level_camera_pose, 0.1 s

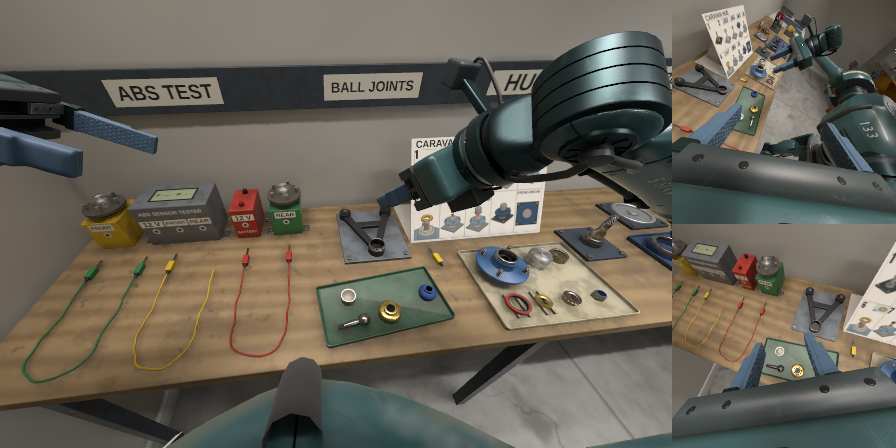R 96 202 295, -37 73 57, 81 -6 59, 54. L -211 99 218, 91 40 6, 19 -30 -94, 110. Base. Camera 537, 0 66 75, 100 0 0
R524550324463573557581494559054 L447525304591540506519470406110 B500500500

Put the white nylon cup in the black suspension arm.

R521564322468580551583497556054
